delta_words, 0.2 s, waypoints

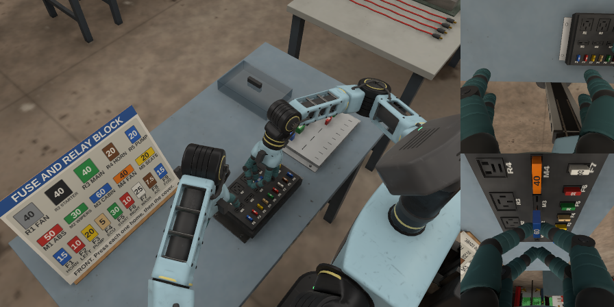R 59 917 547, -30 89 -33, 75 0 -66, 2, tips 19 -10 130, 19 9 131, -19 5 130, -19 -5 130. L -56 772 366, 0 100 0, 66 0 75, 112, tips 19 66 131, 19 -66 131, -19 -66 131, -19 66 131. Base. Camera 1026, -1 82 58, 100 2 0

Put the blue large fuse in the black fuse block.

R left 1 down 7 away 1 tipaway 0 close 2t500525486i500463473m500468475r500533474 L away 1 B500500500
